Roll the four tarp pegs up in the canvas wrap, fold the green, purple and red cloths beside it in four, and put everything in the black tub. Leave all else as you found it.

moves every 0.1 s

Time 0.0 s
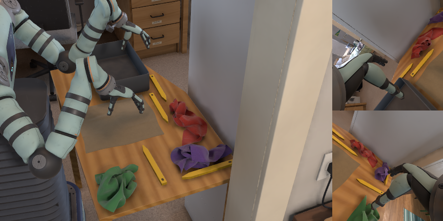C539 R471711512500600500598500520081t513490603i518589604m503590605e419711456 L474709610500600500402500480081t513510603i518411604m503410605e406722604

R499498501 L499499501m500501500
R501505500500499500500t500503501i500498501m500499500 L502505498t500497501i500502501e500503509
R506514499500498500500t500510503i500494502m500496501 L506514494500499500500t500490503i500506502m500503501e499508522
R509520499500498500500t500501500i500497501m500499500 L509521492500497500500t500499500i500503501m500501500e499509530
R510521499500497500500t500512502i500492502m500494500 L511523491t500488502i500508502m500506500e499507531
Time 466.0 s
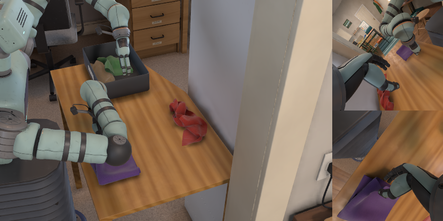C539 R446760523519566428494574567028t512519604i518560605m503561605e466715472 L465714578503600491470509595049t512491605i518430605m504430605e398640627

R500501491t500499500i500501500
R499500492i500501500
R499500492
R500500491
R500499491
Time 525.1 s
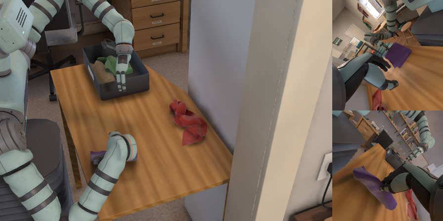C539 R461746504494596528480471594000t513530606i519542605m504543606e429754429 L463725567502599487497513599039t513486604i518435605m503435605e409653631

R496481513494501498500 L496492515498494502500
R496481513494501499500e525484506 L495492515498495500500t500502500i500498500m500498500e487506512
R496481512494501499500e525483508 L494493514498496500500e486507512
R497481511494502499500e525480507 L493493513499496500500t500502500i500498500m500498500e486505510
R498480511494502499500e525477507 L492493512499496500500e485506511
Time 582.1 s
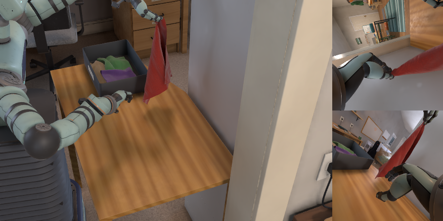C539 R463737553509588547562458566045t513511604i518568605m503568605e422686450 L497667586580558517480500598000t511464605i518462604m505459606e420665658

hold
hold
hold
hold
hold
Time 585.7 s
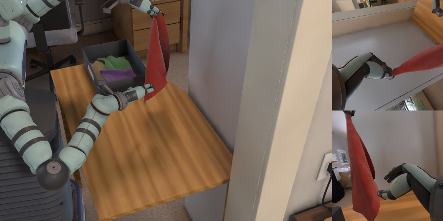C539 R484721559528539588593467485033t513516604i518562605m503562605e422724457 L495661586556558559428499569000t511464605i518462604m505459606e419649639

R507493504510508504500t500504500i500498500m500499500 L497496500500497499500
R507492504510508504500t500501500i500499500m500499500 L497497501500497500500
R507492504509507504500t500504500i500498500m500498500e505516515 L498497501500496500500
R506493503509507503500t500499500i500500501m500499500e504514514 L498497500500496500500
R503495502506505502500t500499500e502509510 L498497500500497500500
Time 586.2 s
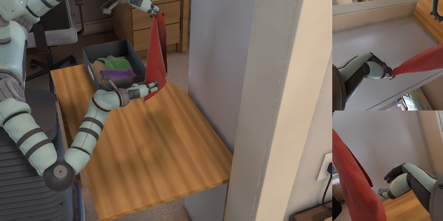C539 R489718560538525589592478467028t513519604i518560605m504560605e423734464 L495660585552558563423500564000t511464605i518462604m505459606e418648635

Ri500501500e501504505 L498497500500497500500
R499498501 L498498501
hold
hold
hold
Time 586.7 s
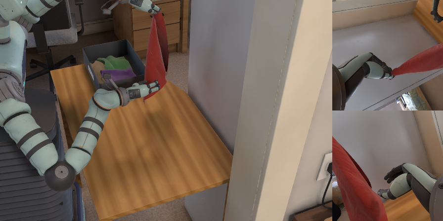C539 R490718561539524589592479466030t513518604i518561605m504560605e423735465 L495660585551557564422499562000t511464605i518462604m505459606e418647634

hold
hold
hold
hold
hold
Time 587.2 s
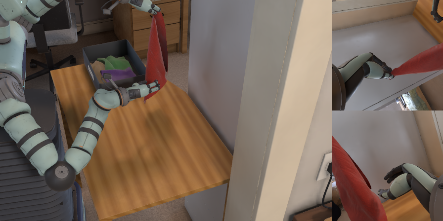C539 R489718561539524589592479466030t513518604i518561605m504560605e423735465 L495660585551558564422499562000t511464605i518462604m505459606e418647634

hold
hold
hold
hold
hold
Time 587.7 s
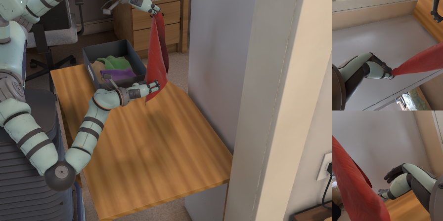C539 R489718561539524589592479466030t513518604i518561605m504560605e423735465 L495660585551558564422499562000t511464605i518462604m505459606e418647634

hold
hold
hold
hold
hold
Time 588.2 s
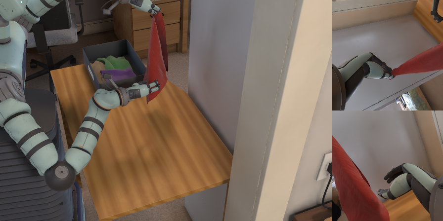C539 R489718561539524589592479466030t513518604i518561605m504560605e423735465 L495660585551557564422499562000t511464605i518462604m505459606e418647634

hold
hold
hold
hold
hold
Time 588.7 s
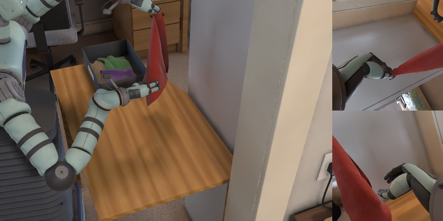C539 R489718561539524589592479466030t513518604i518561605m504560605e423735465 L495660585551558564422499562000t511464605i518462604m505459606e418647634

hold
hold
hold
hold
hold
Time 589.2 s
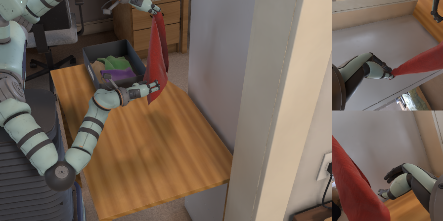C539 R489718561539524589592479466030t513518604i518561605m504560605e423735465 L495660585551557564422499562000t511464605i518462604m505459606e418647634

hold
hold
hold
hold
hold
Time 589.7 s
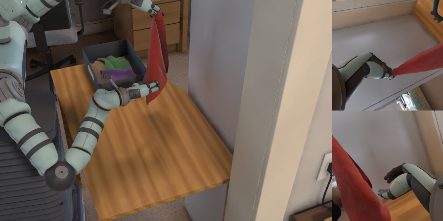C539 R489718561539524589592479466030t513518604i518561605m504560605e423735465 L495660585551558564422499562000t511464605i518462604m505459606e418647634

hold
hold
hold
hold
hold
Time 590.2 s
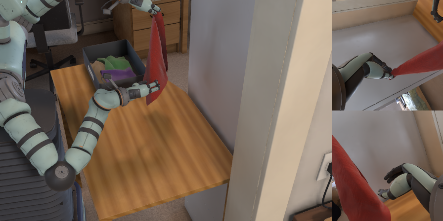C539 R489717561539524589592479466030t513518604i518561605m504560605e423735465 L495660585551558564422499562000t511464605i518462604m505459606e418647634

hold
hold
hold
hold
hold
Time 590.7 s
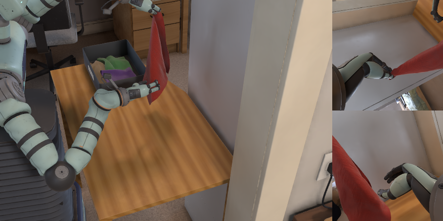C539 R490718561539524589592479466030t513518604i518561605m504560605e423735465 L495660585551558564422499562000t511464605i518462604m505459607e418647634

hold
hold
hold
hold
hold
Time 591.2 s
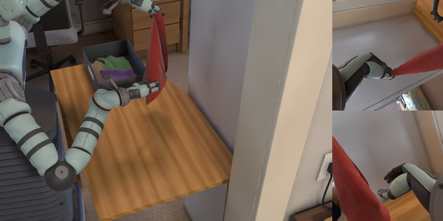C539 R490718561539524589592479466030t513518604i518561605m504560605e423735465 L495660585551558564422499562000t511464605i518462604m505459607e418647634

hold
hold
hold
hold
hold
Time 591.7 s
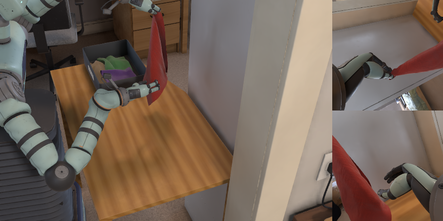C539 R489718561539524589592479466030t513518604i518561605m504560605e423735465 L495660585551558564422499562000t511464605i518462604m505459607e418647634

hold
hold
hold
hold
hold
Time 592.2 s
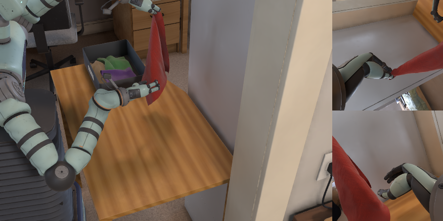C539 R489718561539524589592479466030t513518604i518561605m504560605e423735465 L495660585551558564422500562000t511464605i518462604m505459607e418647634

hold
hold
hold
hold
hold
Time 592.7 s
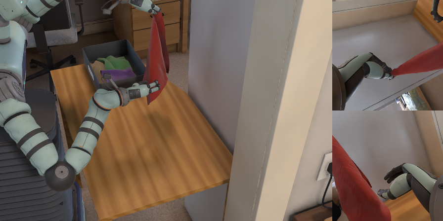C539 R490718561539524589592479466030t513518604i518561605m504560605e423735465 L495660585551557564422499562000t511464605i518462604m505459607e418647634

hold
hold
hold
hold
hold
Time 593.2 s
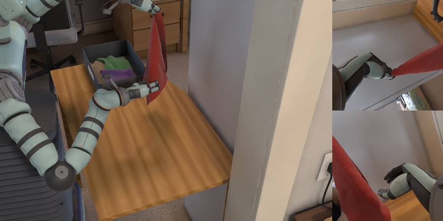C539 R489718561539524589592479466030t513518604i518561605m504560605e423735465 L495660585551558564422499562000t511464605i518462604m505459607e418647634

hold
hold
hold
hold
hold
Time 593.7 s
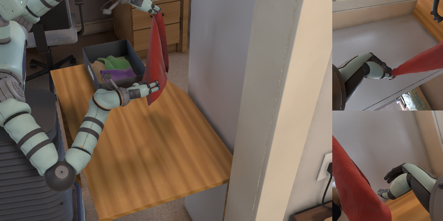C539 R490718561539524589592479466030t513518604i518561605m504560605e423735465 L495660585551558564422499562000t511464605i518462604m505459607e418647634

hold
hold
hold
hold
hold
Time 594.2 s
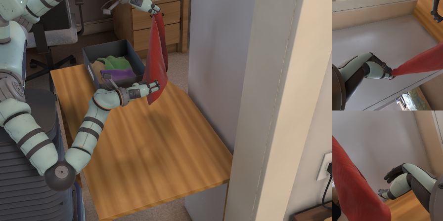C539 R489718561539524589592479466030t513518604i518561605m504560605e423735465 L495660585551558564422499562000t511464605i518462604m505459607e418647634

hold
hold
hold
hold
hold
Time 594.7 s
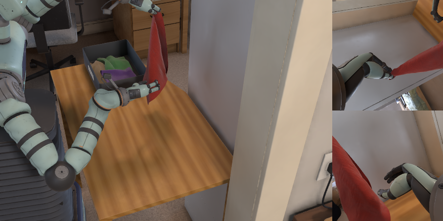C539 R490718561539524589592479466030t513518604i518561605m504560605e423735465 L495660585551558564422499562000t510464605i518462604m505459607e418647634

hold
hold
hold
hold
hold
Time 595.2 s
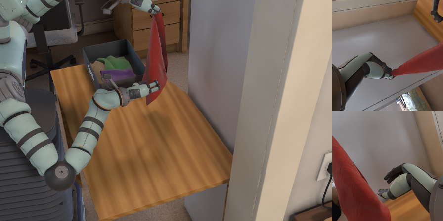C539 R489718561539524589592479466030t513518604i518561605m504560605e423735465 L495660585551558564422499562000t510464605i518462604m505459607e418647634

hold
hold
hold
hold
hold
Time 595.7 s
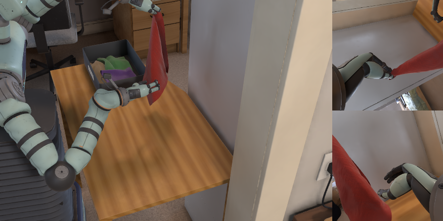C539 R489718561539524589592479466030t513518604i518561605m504560605e423735465 L495660585551558564422499562000t510464605i518462604m505459607e418647634

hold
hold
hold
hold
hold
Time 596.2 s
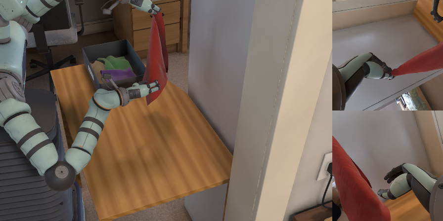C539 R489718561539524589592479466030t513518604i518561605m504560605e423735465 L495660585551558564422499562000t510464605i518462604m505459607e418647634

hold
hold
hold
hold
hold
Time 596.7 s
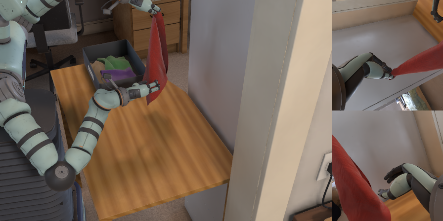C539 R489718561539524589592479466030t513518604i518561605m504560605e423735465 L495660585551558564422499562000t510464605i518462604m505459607e418647634

hold
hold
hold
hold
hold
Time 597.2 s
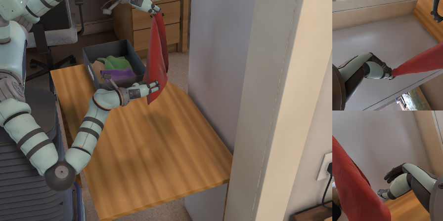C539 R489718561539524589592479466030t513518604i518561605m504560605e423735465 L495660585551558564422499562000t510464605i518462604m505459607e418647634

hold
hold
hold
hold
hold
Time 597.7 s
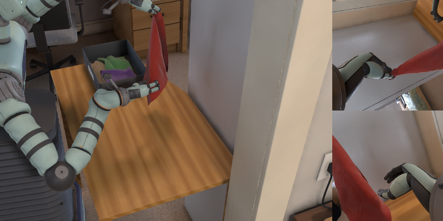C539 R489718561539524589592479466030t513518604i518561605m504560605e423735465 L495660585551558564422499562000t510464605i518462604m505459607e418647634

hold
hold
hold
hold
hold
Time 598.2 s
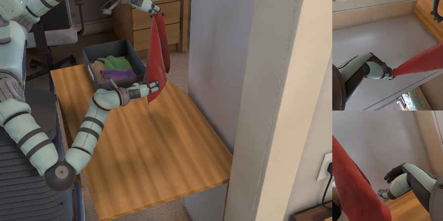C539 R489718561539524589592479466030t513518604i518561605m504560605e423735465 L495660585551558564422499562000t510464605i518462604m505459607e418647634

hold
hold
hold
hold
hold
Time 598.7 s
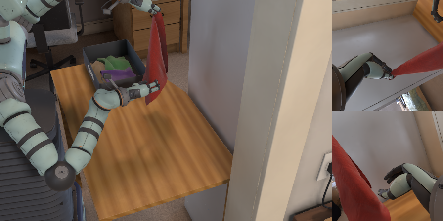C539 R489718561539524589592479466030t513518604i518561605m504560605e423735465 L495660585551558564422499562000t510464605i518462604m506459607e418647634

hold
hold
hold
hold
hold
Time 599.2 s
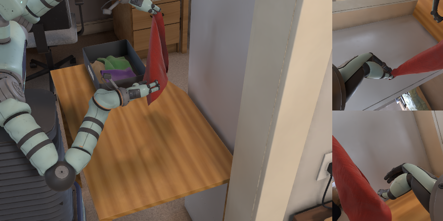C539 R489718561539524589592479466030t513518604i518561605m504560605e423735465 L495660585551557564422499562000t510464605i518462604m506458607e418647634

hold
hold
hold
hold
hold
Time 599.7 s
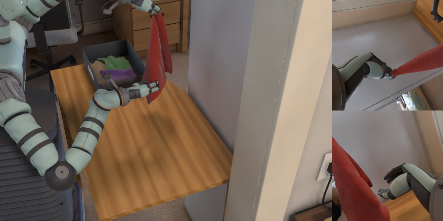C539 R490718561539524589592479466030t513518604i518561605m504560605e423735465 L495660585551558564422499562000t510464605i518462604m506458607e418647634

hold
hold
hold
hold
hold
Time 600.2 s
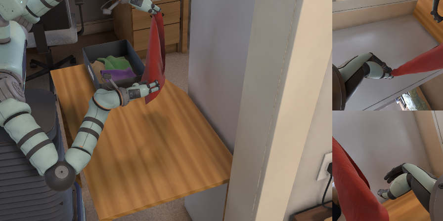C539 R489718561539524589592479466030t513518604i518561605m504560605e423735465 L495660585551558564422499562000t510463605i518462604m506458607e418647634

hold
hold
hold
hold
hold
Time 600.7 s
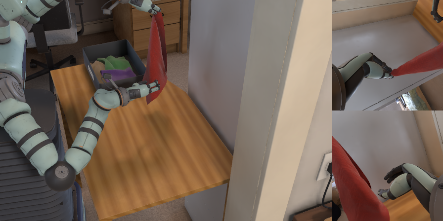C539 R490718561539524589592479466030t513518604i518561605m504560605e423735465 L495660585551558564422499562000t510463605i518462604m506458607e418647634

hold
hold
hold
hold
hold
hold
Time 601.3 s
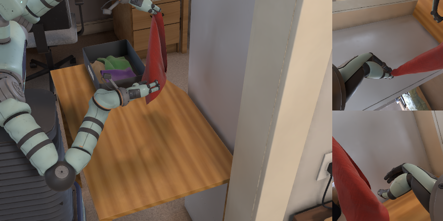C539 R489718561539524589592479466030t513518604i518561605m504560605e423735465 L495660585551558564422499562000t510463605i518462604m506458607e418647634

R510494504500495502500t500501500i500499500
R522490507501491504500i500498500m500499500
R525489508501489504500t500504500i500497500
R522490508501489504500t500502500i500498500m500499500
R519492508501489504500t500504499i500497499m500498499
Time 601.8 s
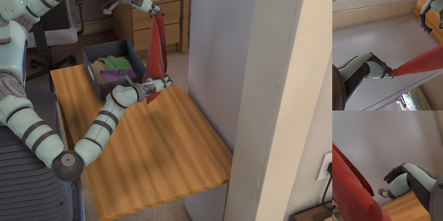C539 R500714564521524595597486482026t513520604i518558605m504559605e431724465 L495660585551558564422499562000t510463605i518462604m506458607e418647634

R516493509501490504500t500499500i500499500m500499500
R512494509500492504500t500499500i500501500
R509496511500493503500m500501500
R508497513500494502500t500503500i500498500m500499500
R506497515500494502500t500501500i500499500
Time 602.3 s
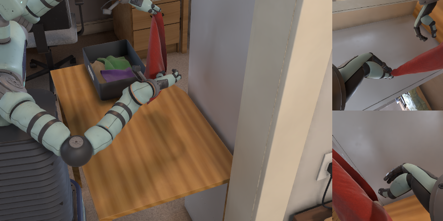C539 R506712570507524597600492495025t513521604i518558605m504559605e438711468 L495660585551558564422499562000t510463605i518462604m506458607e418647634

R503498516499494502500t500503500i500498500
R502498514499495502500t500499500i500501500
R500498512500497501500
R498499511
R498501511
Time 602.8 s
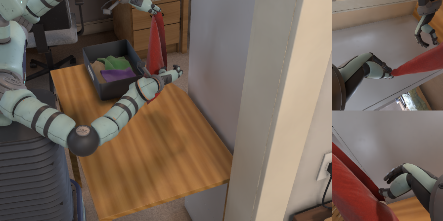C539 R507713577499524597600495503024t513521604i518558605m504558605e443706473 L495660585551558564422499562000t510463605i518462604m506458607e418647634

R498502510
R497502509
R498502508
R498502507
R498502506
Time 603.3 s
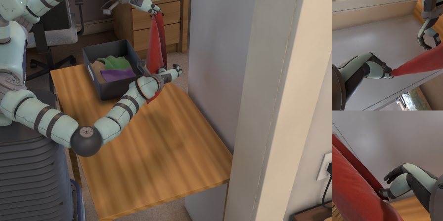C539 R507715581499524597600495503024t513521604i518558605m504558605e444710476 L495660585551558564422499562000t510463605i518462604m506458607e418647634

R498502505
R498503504
R498504503
R498504503
hold
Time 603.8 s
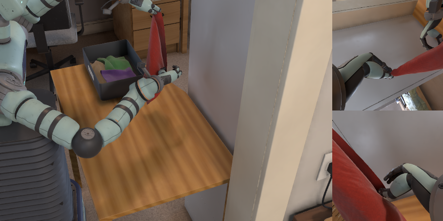C539 R507717583499524597600495503024t513521604i518558605m504558605e444713478 L495660585551558564422499562000t510463605i518462604m506458607e418647634

hold
hold
R498501501
R497503502t500505499i500497499m500499499
R496503502t500501500i500498500m500498500e501500501
R496502501t500503500i500496500m500496500e501499501
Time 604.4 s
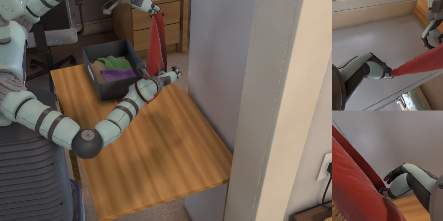C539 R506719583499524597600495503020t513523604i518556605m504557605e444714478 L495660585551558564422499562000t510463605i518462604m506458607e418647634

R496501501t500502501e500501501
R496500501i500496500m500496500e500502502
R496500501t500503500i500496500m500496500e500503501
R496500501t500505500i500496500m500496500
R496500501i500496500m500496500
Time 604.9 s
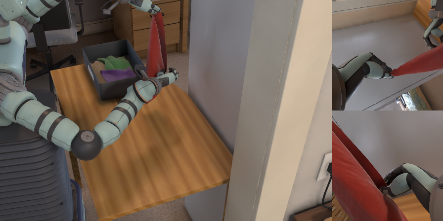C539 R505720583499524597600495502011t513527604i517551605m504551605e443715478 L495660585551558564422499562000t510463605i518462604m506458607e418647634

R496498501t500504500i500496500m500496500
R496498501t500504500i500496500m500496500
Rt500505500i500496500m500496500
Ri500495500m500496500
Rt499505500i500495500m500496500
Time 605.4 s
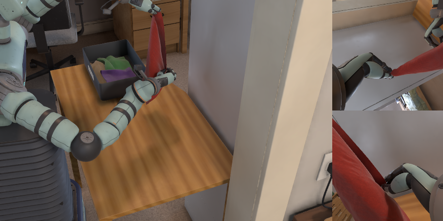C539 R504720583499524597600495503000t513533605i518545606m504545605e443716478 L495660585551558564422499562000t510463605i518462604m506458607e418647634

Rt499505500i500495499m500495500
Rt500507499i500494498m500495500
Rt500508499i500496499
Rt501513496i499492498m500496498
Rt501521492i498487495m501494496
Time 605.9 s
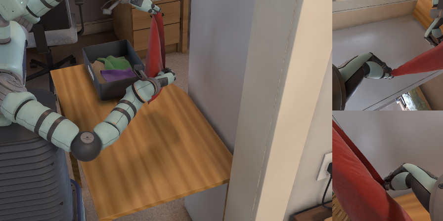C539 R504720583499524597600495503000t513534606i518544606m503542606e443716478 L495660585551558564422499562000t510463605i518462604m506458607e418647634

Rt502527489i497482492m501491495
hold
hold
hold
hold
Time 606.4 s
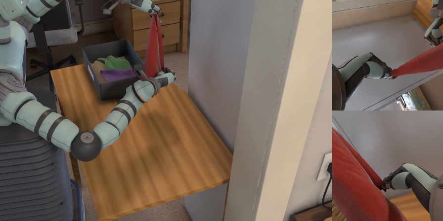C539 R504720583499524597600495503000t513536606i519541605m505542607e443716478 L495660585551558564422499562000t510463605i518462604m506458607e418647634

Rm499490495
hold
hold
Rt503525489i496484492
Rm502493496
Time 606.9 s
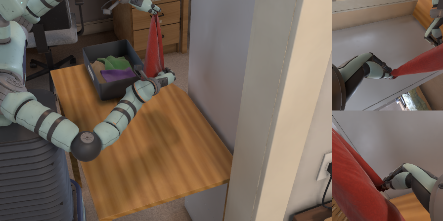C539 R504720583499524597600495503000t513536605i519541605m502539605e443716478 L495660585551558564422499562000t510463605i518462604m506458607e418647634

hold
hold
hold
hold
hold
hold
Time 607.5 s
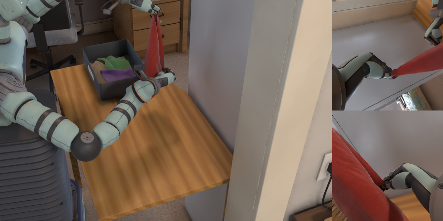C539 R504720583499524597600495503000t513537605i519541605m502539605e443716477 L495660585551558564422499562000t510463605i518462604m506458607e418647634

R501497497496499500500 L495499502500502499500
R503495492491498499500 L492500503500504498500
R503494489490497498500 L490500504501505498500
R503494488490497499500 L490500504501505498500
R503493486489497499500 L490501505501505498500
